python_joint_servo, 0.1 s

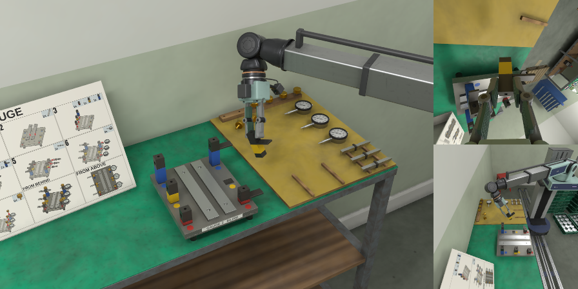R joints 59 89 187 187 31 -107 -70, 534 -603 136, 27 51 -82, -32 85 42, 24. Torso joints 702. Base. Camera 1103 341 926, -35 -72 -60, -89 45 -3
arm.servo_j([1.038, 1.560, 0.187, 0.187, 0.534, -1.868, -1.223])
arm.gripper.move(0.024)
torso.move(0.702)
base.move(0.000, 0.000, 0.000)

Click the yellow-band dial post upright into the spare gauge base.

arm.servo_j([0.955, 1.570, 0.200, 0.200, 0.448, -1.906, -1.770])
arm.gripper.move(0.001)
